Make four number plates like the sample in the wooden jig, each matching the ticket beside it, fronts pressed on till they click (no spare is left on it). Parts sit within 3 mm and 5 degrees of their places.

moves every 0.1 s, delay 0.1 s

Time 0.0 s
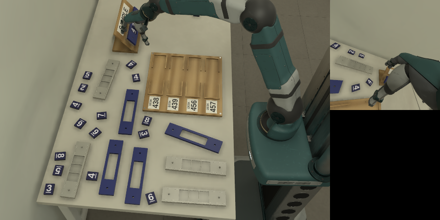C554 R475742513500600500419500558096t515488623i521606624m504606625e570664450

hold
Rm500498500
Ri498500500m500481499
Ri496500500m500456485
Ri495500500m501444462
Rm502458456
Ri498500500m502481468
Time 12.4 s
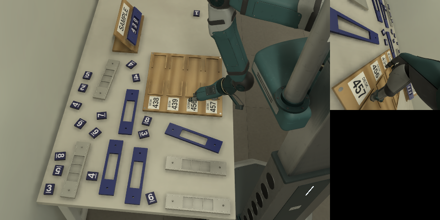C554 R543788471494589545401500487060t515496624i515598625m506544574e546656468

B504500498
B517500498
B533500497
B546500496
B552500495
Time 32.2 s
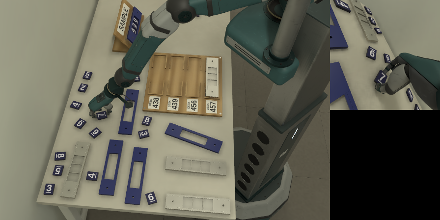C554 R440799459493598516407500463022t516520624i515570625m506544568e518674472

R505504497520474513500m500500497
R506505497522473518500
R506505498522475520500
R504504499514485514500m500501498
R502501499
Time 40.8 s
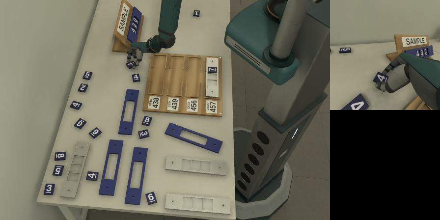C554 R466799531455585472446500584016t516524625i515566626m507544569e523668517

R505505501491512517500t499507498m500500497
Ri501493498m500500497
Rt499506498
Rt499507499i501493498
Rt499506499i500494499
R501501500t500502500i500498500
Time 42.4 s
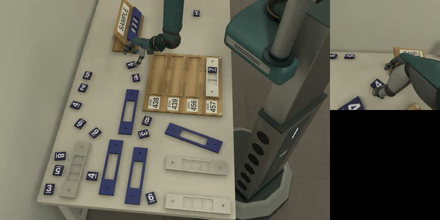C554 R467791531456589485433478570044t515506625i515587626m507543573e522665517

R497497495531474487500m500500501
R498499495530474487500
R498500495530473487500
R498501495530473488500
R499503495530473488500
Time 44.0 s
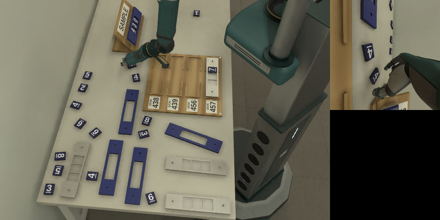C554 R466794529474576559409500459042t515507625i516586626m507543574e520665509

R500514499t500510500i500489500
R500509500500500500500t500509500i500495500
R500505500t500503500i500495500
Ri500495499m500500499
Rt502504499i501492499m500500497
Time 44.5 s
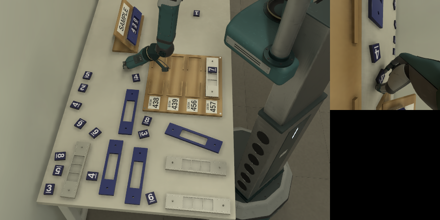C554 R466799529473576559409500459023t514520625i515573626m507543574e520670508

hold
R501501500498502499500t502508499i501492499m500500497
R499500502486511495500i501492499m500500497
R498499504475521492500m500500497
R498499504472526493500
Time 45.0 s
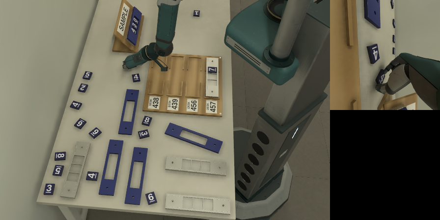C554 R466799529479582554406499465022t514520624i515571625m507543570e520668509

R498500504474527495500t503506499m500500497
R499500505476527498500t503507499m500500497
R500501505478527500500m500500497
R501502505480527503500m500501498
R502502504482526504500m500501498
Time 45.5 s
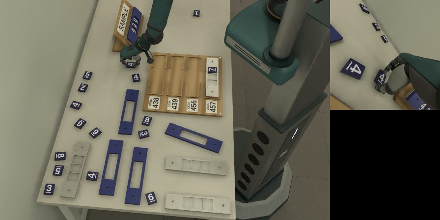C554 R465799529502599515401499514022t514519624i515570626m507543566e521663512

R502502503489517503500
R502500502
R504489500
R509477498500499499500i500493499
R526473492502497499500t500505499i500496499m500500501
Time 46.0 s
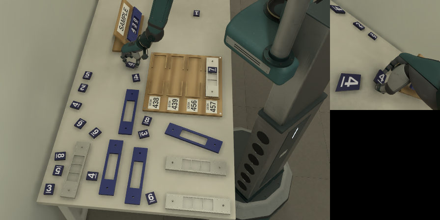C554 R466797530499600498407500537023t515519624i515570626m507544564e521661514

R545476485503495499500m500500502
R558483480504494499500i501495499m500500503
R564490478505494499500t500506499i501494499
R567495477505493499500i501493499m500500501
R568498477505493498500t500507499m500500499
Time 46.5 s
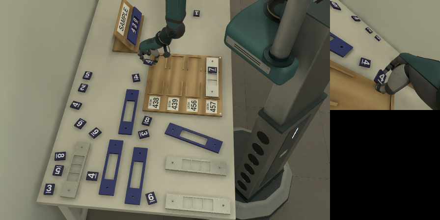C554 R490786522500600505404499530023t515520624i515571626m507544567e522646514

R568500476505493498500t500508499i501492498m500500498
R568501476505493498500
R569502477505493498500m500500498
R568503477505494498500t500507499
R567505477505494499500
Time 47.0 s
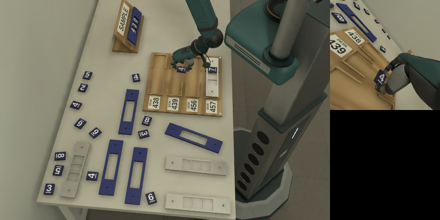C554 R526786510501599514401499517023t515519624i515570625m507544565e522652514

R564508478505494499500
R551511483504495499500
R534512489503497499500
R517509494t500505499i501495499
R506504498t499504500i500496500m500500502
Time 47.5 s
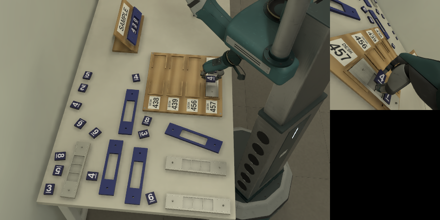C554 R555790501501598522400499508023t515519624i515570625m507544564e523676514

R501501500500500499500m500500503
R500500500t500505500
Rm500500502
hold
hold
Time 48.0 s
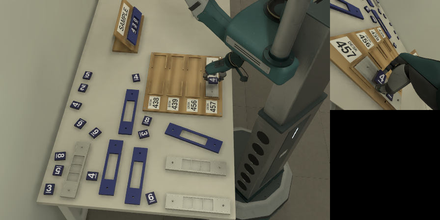C554 R556791500502598522400500507023t514519625i515570626m507544567e523678514

R499502501500501500500
R498505502
R498506502499501500500
R500505500
R501503500
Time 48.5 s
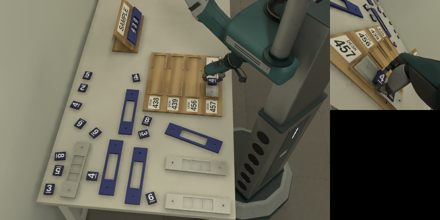C554 R555792501502598521400500509023t514519625i515571626m507544567e524679514

hold
hold
Rt500503499i501496499
R500499500t500501500i500499500
R500498500t500499500i500501500
R499497501t500497500i500504500
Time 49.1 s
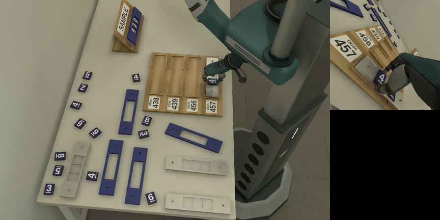C554 R556793501502598521400500509024t514519625i515571626m507544567e524679514

R493492502t500495500i500505500
R484487504500498500500t500485499i500517499m500500503
R465486503501494501500t501482500i500521500m500499505
R448488499502490501500t501487500i500516500m500499505
R440491490502485500500m499500504
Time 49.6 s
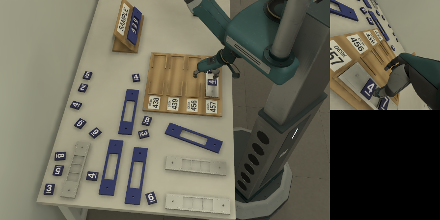C554 R545788502500598522400500503049t514503625i515591626m507543571e521669512

R439493479503482500500
R442495468503480501500
R447497460504479501500
R452499453504478502500
R460500448505477502500
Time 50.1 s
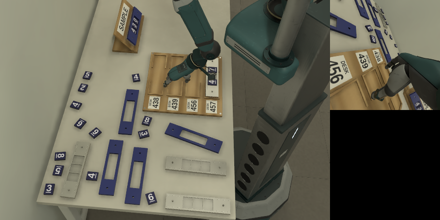C554 R514785488491596527405500468054t515500624i515594626m506544574e517651490

R482505447505477503500
R505510451505478503500
R522511470503485503500
R528510490
R521506499500498500500
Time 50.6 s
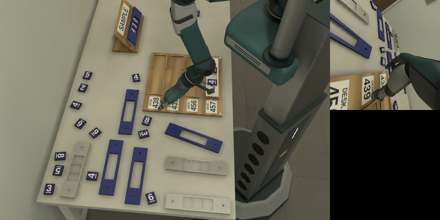C554 R509788467477593530421500438054t515500624i515594626m506544574e518653467

hold
hold
hold
B500500501
B498500510
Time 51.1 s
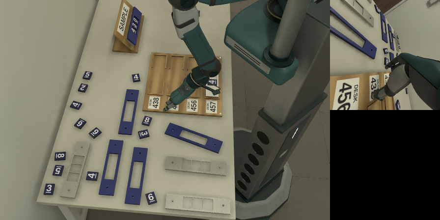C554 R515790467476593530422500437054t515500625i515594626m506544574e518656466

B496500527
B493500547
R501500499 B491499560
B489499565
R500500500 B490499563
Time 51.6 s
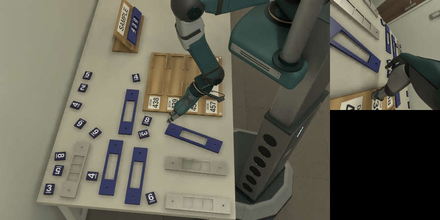C554 R518790452473593526431500427054t515500625i515594626m506544574e521656454

B491499555
B494500538
B497500518
B500500511
R500500501 B504500518
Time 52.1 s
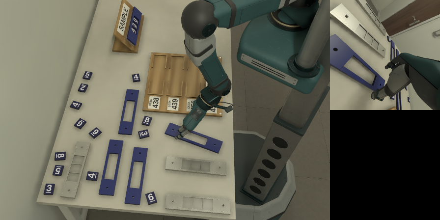C554 R524790437469593522442500418054t515500625i515594626m506544574e528656437

B508500533
B511500544
B513500554
R500500500 B515501563
B516501569
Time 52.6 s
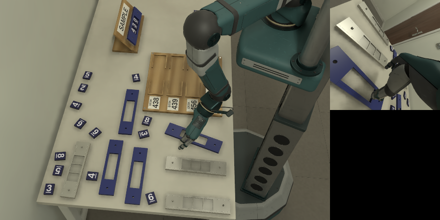C554 R526790425466593517457500410054t515500625i515594626m506544574e529656427

B516501570
B516501569
B515501566
B513501559
B510501549
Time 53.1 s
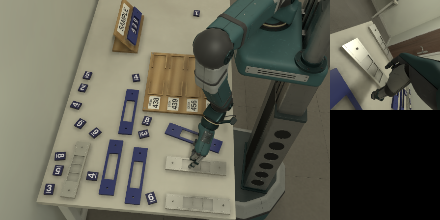C554 R532790407463593507481500402054t515500625i515594626m506544574e535656410

B507500537
B504500523
hold
R499500501
hold
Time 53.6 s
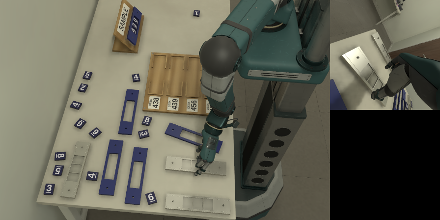C554 R536790402463593504490500400054t515500625i515594626m506544574e539656404

R500500500
hold
hold
hold
R498507501500501500500
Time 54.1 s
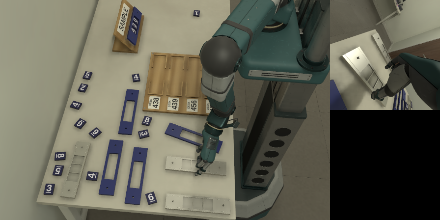C554 R536790402462593504490500400054t515500625i515594626m506544574e539656403

R497513502500502500500
R497510502
hold
hold
hold
hold
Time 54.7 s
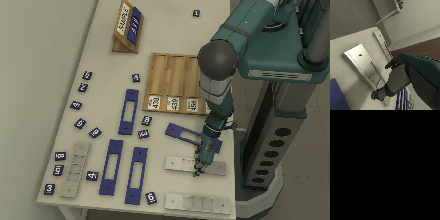C554 R535794402463593504489500401054t515500625i515594626m506544574e538660404

R500508501t500505500i500496500
R501515501500499501500t500511500i500490500
R501514500t500511500
R500509500t500511500i500491500
R500504500t500510500i500490500
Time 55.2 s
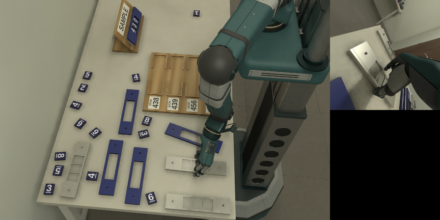C554 R535799402462592504490500401040t515510625i515585626m506544574e538665404

Rt500501500i500499500
Rt501505499i501495499m500500498
Rt502510499i502490499m501500497
R500499500t502513499i502488499
R499489500500501500500t502517498i502484498m500500497
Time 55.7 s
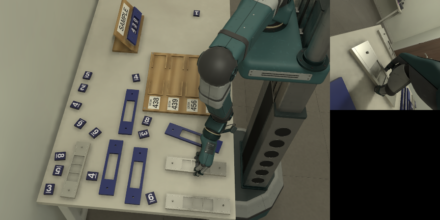C554 R535799402462592504490500401032t515515624i515580625m506544572e538666404

R494478501500502500500t501517497i502484497m500500497
R481473513500507500500t500517497i501483497m500500497
R468474529500513501500m500500497
R464482544500517501500m500500497
R467491554500519501500
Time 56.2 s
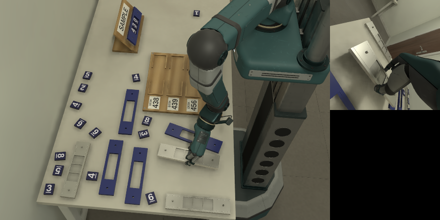C554 R526788410462592509476500403031t516516624i515579625m506544567e531656409

R474496560500520501500m500500497
R480498562501520501500
R486498563501520501500
R491498563501521501500m500501498
R497499562501521501500
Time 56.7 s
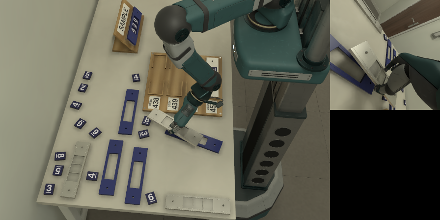C554 R515786442467592523443500418031t516516624i515579625m506544564e510658433

R501499560501520501500
R504499558501520501500
R507499555501521501500
R510499553501521500500
R512499551501520500500
